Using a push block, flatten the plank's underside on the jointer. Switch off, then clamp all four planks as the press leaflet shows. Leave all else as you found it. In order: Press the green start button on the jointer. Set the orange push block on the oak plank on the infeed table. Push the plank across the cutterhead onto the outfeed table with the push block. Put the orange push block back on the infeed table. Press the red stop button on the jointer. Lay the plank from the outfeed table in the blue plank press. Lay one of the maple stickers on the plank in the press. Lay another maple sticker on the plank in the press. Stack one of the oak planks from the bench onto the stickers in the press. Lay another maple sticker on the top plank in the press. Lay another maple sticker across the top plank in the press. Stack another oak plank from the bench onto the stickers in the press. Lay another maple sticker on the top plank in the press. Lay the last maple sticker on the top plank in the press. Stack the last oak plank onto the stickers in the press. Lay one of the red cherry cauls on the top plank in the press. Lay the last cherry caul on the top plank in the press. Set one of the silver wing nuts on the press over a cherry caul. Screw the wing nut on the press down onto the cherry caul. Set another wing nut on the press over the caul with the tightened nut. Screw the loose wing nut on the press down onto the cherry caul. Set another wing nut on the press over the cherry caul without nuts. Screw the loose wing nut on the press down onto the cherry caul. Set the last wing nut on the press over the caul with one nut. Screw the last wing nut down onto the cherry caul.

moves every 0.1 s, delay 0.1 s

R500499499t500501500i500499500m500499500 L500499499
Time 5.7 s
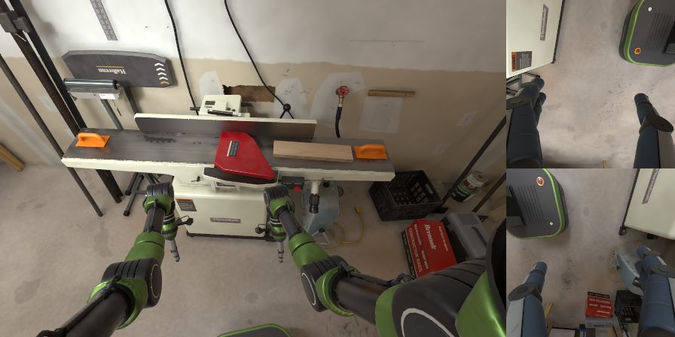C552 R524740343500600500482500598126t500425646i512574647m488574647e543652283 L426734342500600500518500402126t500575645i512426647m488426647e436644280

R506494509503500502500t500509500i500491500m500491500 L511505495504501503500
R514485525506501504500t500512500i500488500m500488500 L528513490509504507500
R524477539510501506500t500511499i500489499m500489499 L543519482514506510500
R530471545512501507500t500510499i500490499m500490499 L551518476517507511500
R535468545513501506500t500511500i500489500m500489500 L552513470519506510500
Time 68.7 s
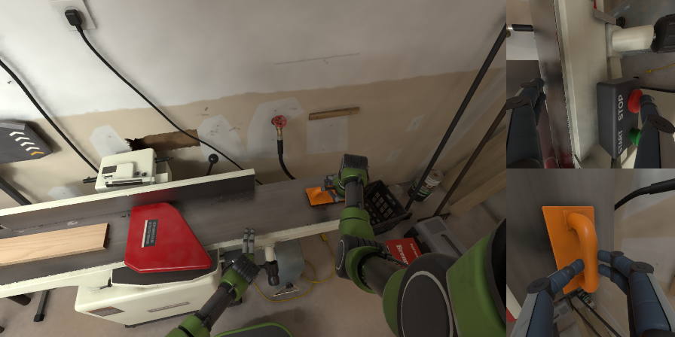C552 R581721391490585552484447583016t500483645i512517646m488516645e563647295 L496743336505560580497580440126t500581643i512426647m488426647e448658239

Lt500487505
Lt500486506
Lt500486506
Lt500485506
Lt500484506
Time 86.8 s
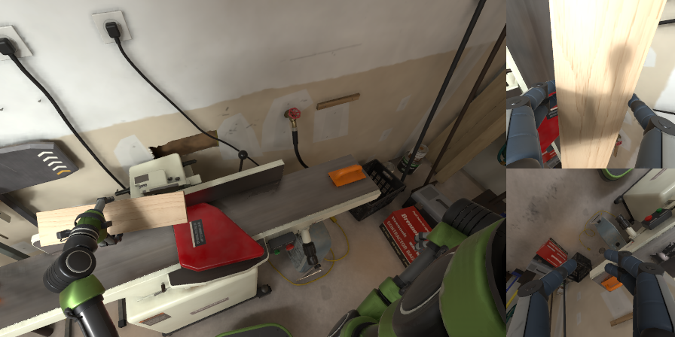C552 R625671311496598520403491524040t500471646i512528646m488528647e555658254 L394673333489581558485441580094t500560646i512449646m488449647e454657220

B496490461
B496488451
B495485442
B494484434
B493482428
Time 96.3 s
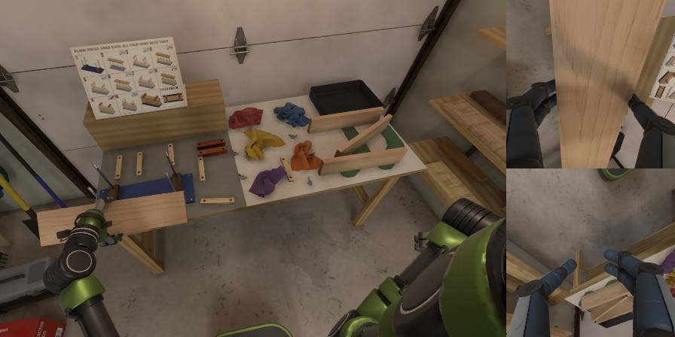C552 R625671311496598520403491524040t500471646i512528646m488528647e554658254 L394673334489581558485441580094t500560646i512450646m488449647e453657220

B551451506
B550452506
B548454505
B545456505
B542459505
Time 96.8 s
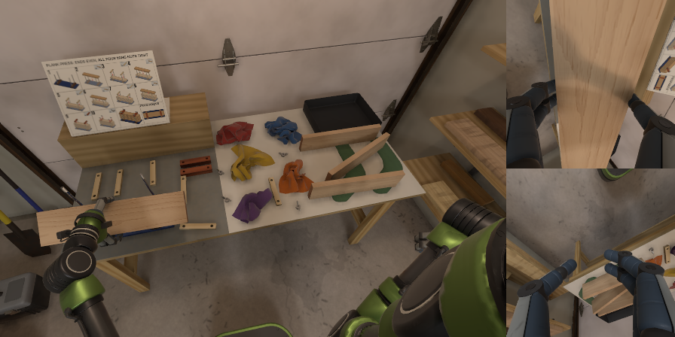C552 R625671310496598520403491524040t500471646i512528646m488528647e554658253 L394673333489581558485441580094t500560646i512450646m488449647e453657219

B539463505
B536466504
B531470503
B527474503
B522478503
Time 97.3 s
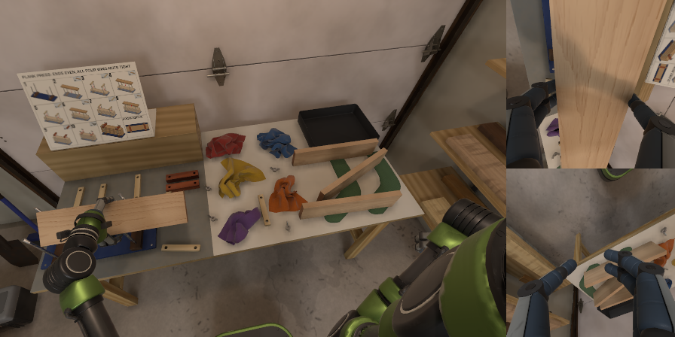C552 R625672310496598520403491524040t500471646i512528646m488528647e554658253 L394673333489581558485441580094t500560646i512450646m488449647e453657218

B518482502
B513488501
B508493501
hold
hold
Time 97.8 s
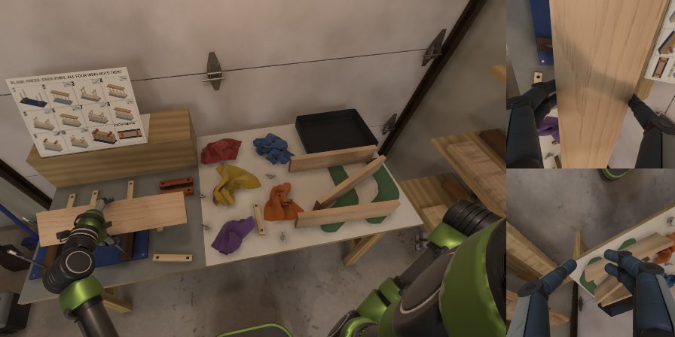C552 R625671310496598520403491524040t500471646i512528646m488528647e554658253 L394673333489581558485441580094t500560646i512450646m488449647e453657218

hold
hold
hold
hold
hold
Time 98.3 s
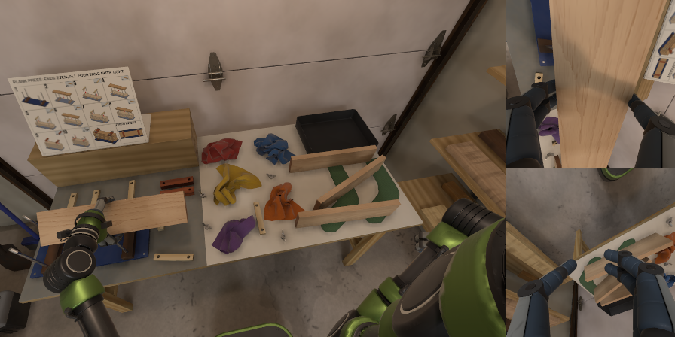C552 R625671311496598520403491524040t500471646i512528646m488528647e554658254 L394673334489581558485441580094t500560646i512450646m488449647e453657220

hold
hold
hold
hold
hold
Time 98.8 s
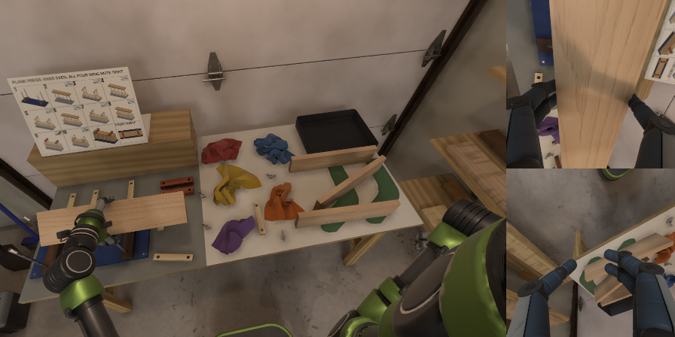C552 R625671311496598520403491524040t500471646i512528646m488528647e554658254 L394673334489581558485441579094t500560646i512450646m488449647e453657220

L499498501
L494498513
L487499526
L482498538
L481497541
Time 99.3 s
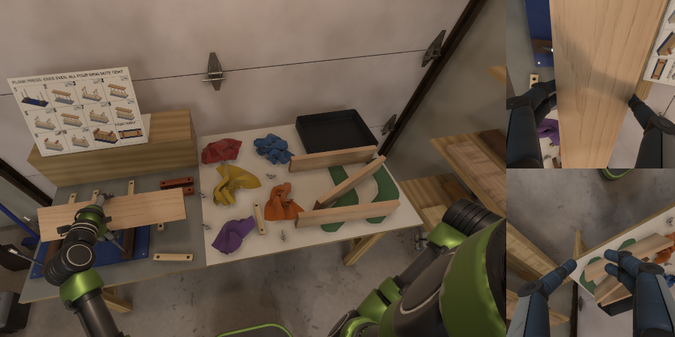C552 R625671311496598520403491524040t500471646i512528646m488528647e554658254 L390673342489581558485441580094t500560646i512450646m488449647e448658226

L486496531
hold
L498497505
hold
hold
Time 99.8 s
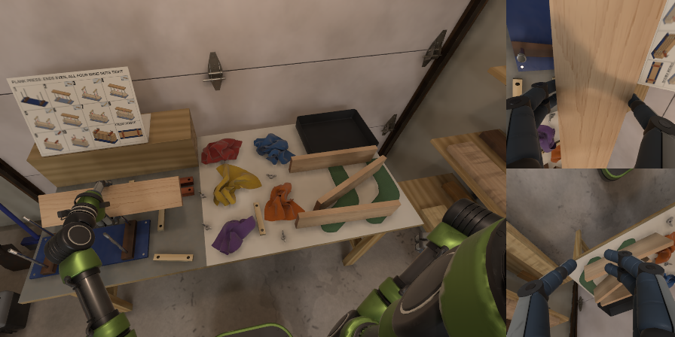C552 R625671310496598520403491524040t500471646i512528646m488528647e554658254 L387673348489581558485441580094t500560646i512450646m488449647e444658232

hold
hold
hold
L480499492
L460499486500500499500
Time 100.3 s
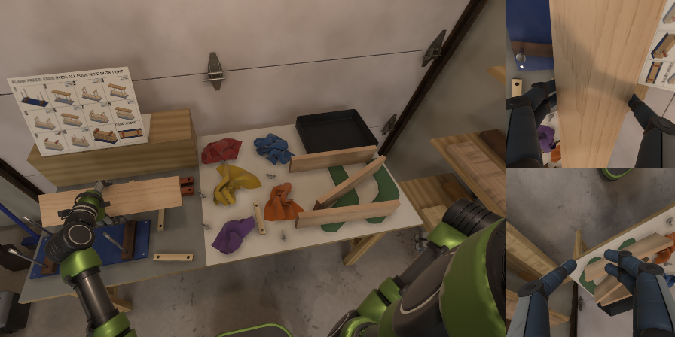C552 R625671310496598520403491524040t500471646i512528646m488528647e554658254 L387673348489581558485441580094t500560646i512450646m488449647e443658233

L442500481
L436501479
L434502479500500499500
L434501479500500499500
L434501479500500498500
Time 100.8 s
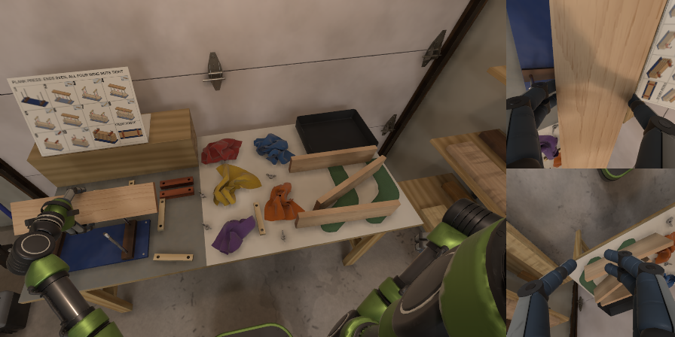C552 R625671310496598520403491524040t500471646i512528646m488528647e555658254 L363675341491581558484442580094t500560646i512450646m488449647e435657240

L437502479
L447510482
L461519486
L478529491
L490534495
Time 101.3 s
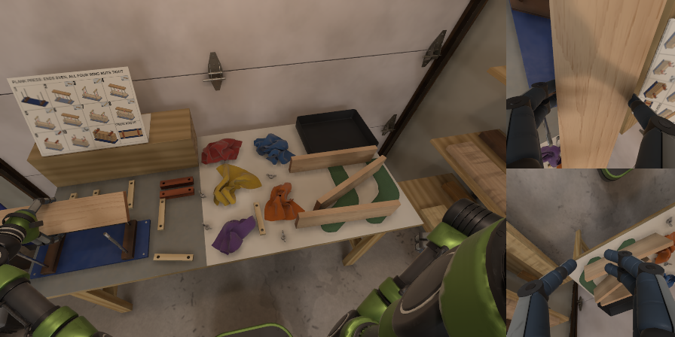C552 R625671310496598520403491524040t500471646i512528646m488528647e555658254 L343681336492581558484442580094t500560646i512450646m488449647e424655244

L497538497
L501539498
L501540498
L501540498
L501540498
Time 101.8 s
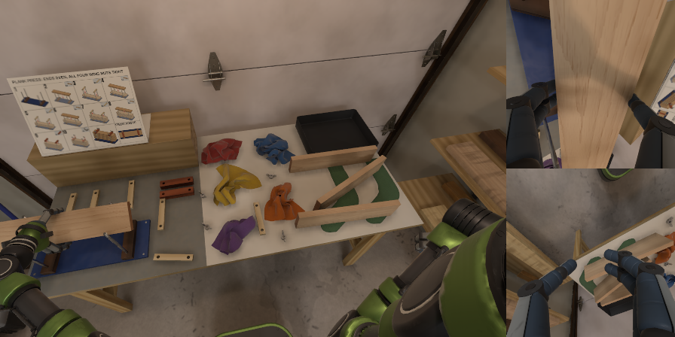C552 R625671310496598520403491524040t500471646i512528646m488528647e555658254 L342697335492581557484442580094t500560646i512449646m488449647e423655245

L501537498
L501526498
hold
L501503499
hold
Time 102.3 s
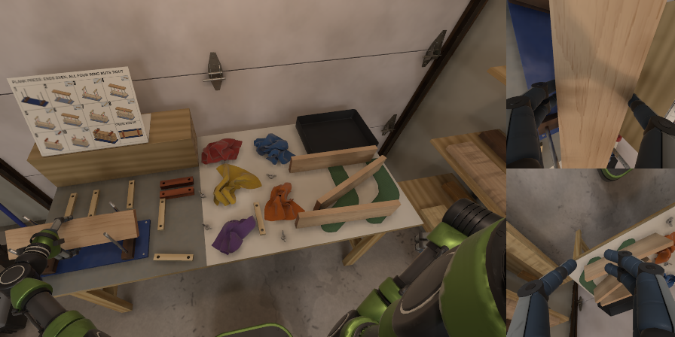C552 R625671310496598520403491524040t500471646i512528646m488528647e555658254 L342708335492581557484442580094t500560646i512449646m488449647e422654245

hold
hold
hold
hold
L502496498
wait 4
L501505500494500498500
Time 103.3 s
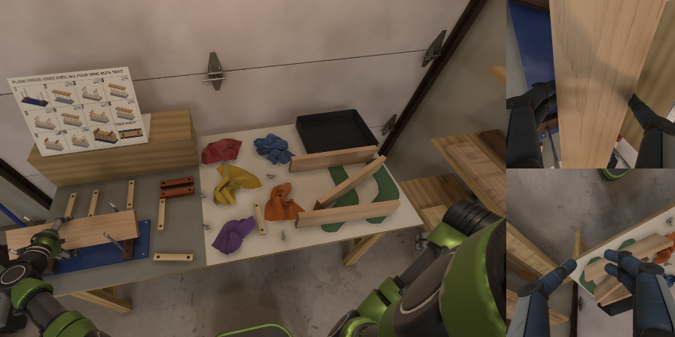C552 R625671310496598520403491524040t500471646i512528646m488528647e555658254 L342708335492582557483442580094t500560646i512450646m488449647e422654245

L501513501487500497500
L501519502481500496500
L500521502479500496500
L500520502479500496500
L500520502478500496500
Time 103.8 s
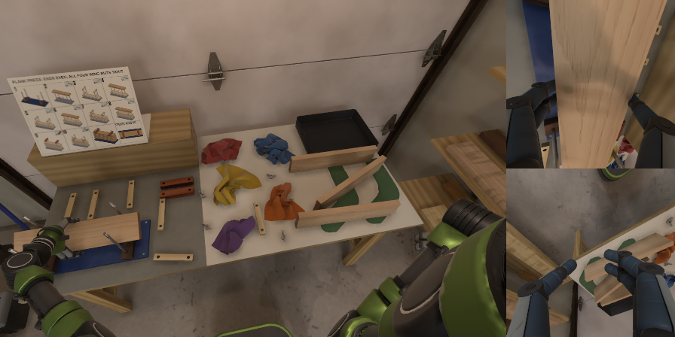C552 R625671310496598520403491524040t500471646i512528646m488528647e555658254 L342716336496593538481462591094t500560646i512450646m488449647e417652251

L500519502478500496500
L500518503478500496500
L500518503478500496500
L500518503479500496500
L500517502484500497500
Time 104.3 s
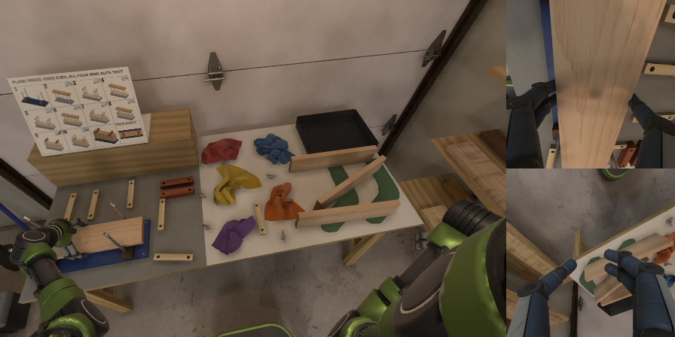C552 R625671310496598520403491524040t500471646i512528646m488528647e555658254 L342725336502600508480492598094t500560646i512450647m488449647e408646262

L501516501
L501510500
L501504499
hold
hold
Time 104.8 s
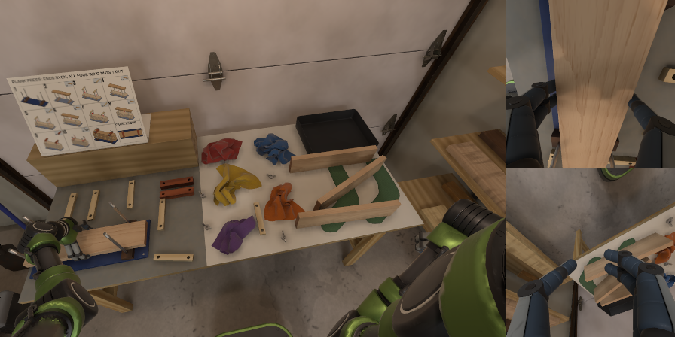C552 R625671310496598520403491524040t500471646i512528646m488528647e555658254 L342730336503600500480501598094t500560646i512450647m488449647e405642266

hold
hold
L500498499t500482502i500517500m500517500
Lt500499500i500500501m500500501
L501498499t500501500i500499500m500499500
Lt500502500i500498500m500498500
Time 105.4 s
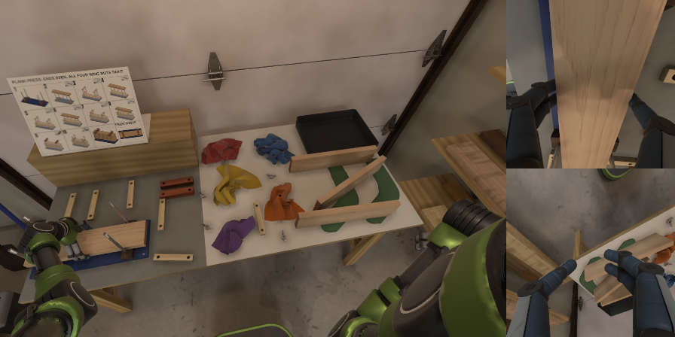C552 R625671310496598520403491524040t500471646i512528646m488528647e555658254 L342730336503600500480501598098t500562645i512447647m488447647e404642266

Lt500503501i500497500m500497500
Lt500507501i500489500m500489500
Lt500506500
Lt500501499
L500499499t500497499
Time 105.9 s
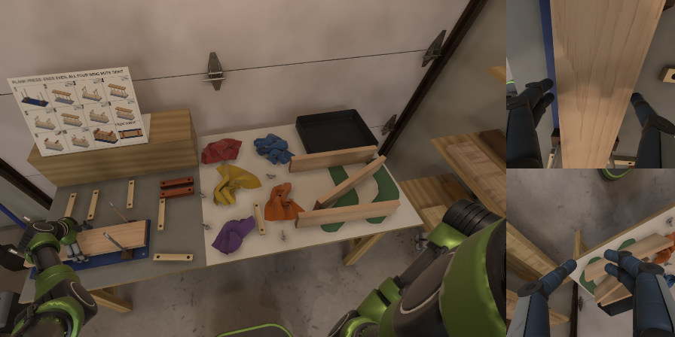C552 R625671310496598520403491524040t500471646i512528646m488528647e555658254 L342730337503600500480500598114t500568646i512437647m488436647e404642266

L500498499
L500490499t500498500
L501477499
L501462499
L501449499
L501441499
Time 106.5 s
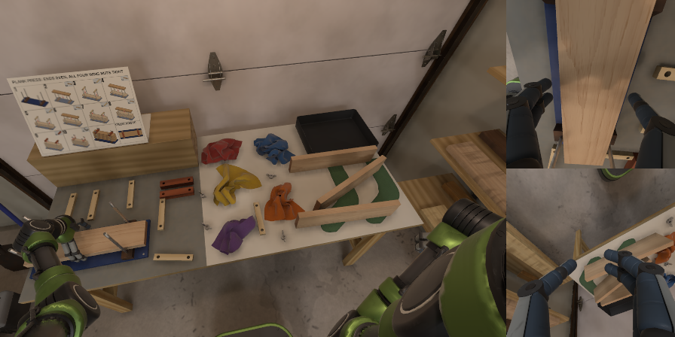C552 R625671310496598520403491524040t500471646i512528646m488528647e555658254 L342723337503600500480500598112t500565645i512436647m488436647e407644264

L501436499
L501434498
L500433499
L501433499
L500432499
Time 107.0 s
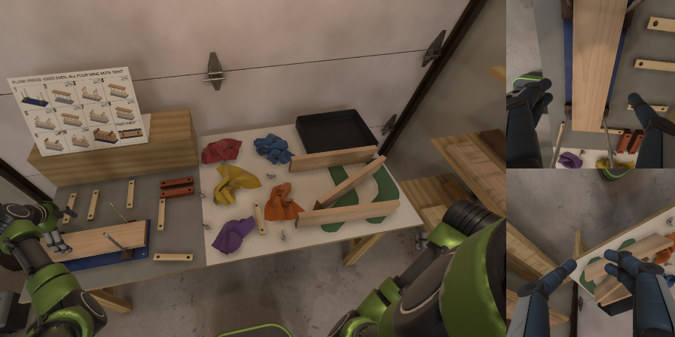C552 R625671310496598520403491524040t500471646i512528646m488528647e554658254 L342695337503600501480500598112t500565645i512436647m488436647e409646263

L501443498
L501463499
L501482498
hold
hold
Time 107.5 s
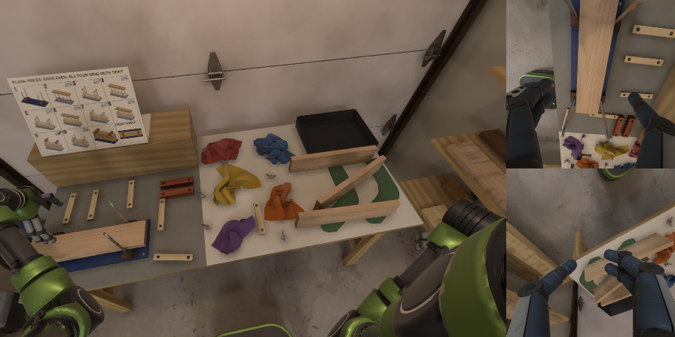C552 R625671310496598520403491524040t500471646i512528646m488528647e554658254 L342681337503600500480500598112t500565645i512436647m488436647e407645264

L500499499
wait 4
L500500499
hold
hold
hold
L510501519500504504500t500496500i500503500m500503500
L521502538500508508500t500488500i500511500m500511500
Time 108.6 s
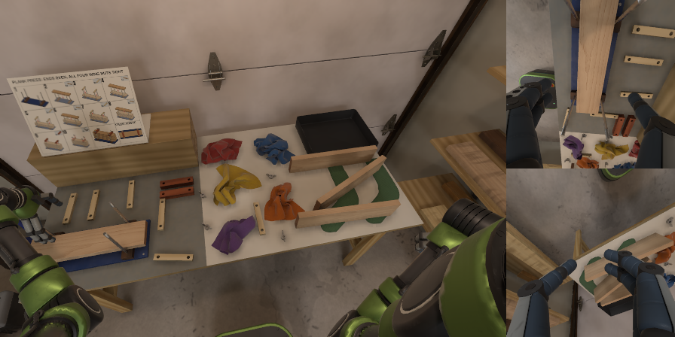C552 R625671310496598520403491524040t500471646i512528646m488528647e555658254 L342681338502600500481500598110t500564645i512437647m488437647e407644264

L534502551500512510500t500488500i500511500
L545501551499513510500t500488500i500511500m500511500
L554501544499512509500t500488500i500511500m500511500
L561501535499510507500t500488500i500511500m500511500
L566501525500508506500t500488500i500511500m500511500
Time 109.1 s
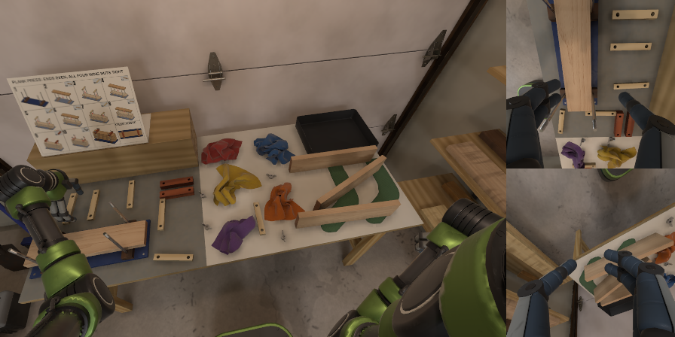C552 R625671310496598520403491524040t500471646i512528646m488528647e554658254 L356682355491600499495500600077t500547646i512453647m488452647e415645270

L569500516501506505500t500488500i500512500m500511500
L571500507502505504500t500488500i500512500m500512500
L572500500502504504500t500493500i500512500m500512500
L571499492503503503500t500495500i500505500m500506500
L570499486503502502500t500496500i500505500m500506500
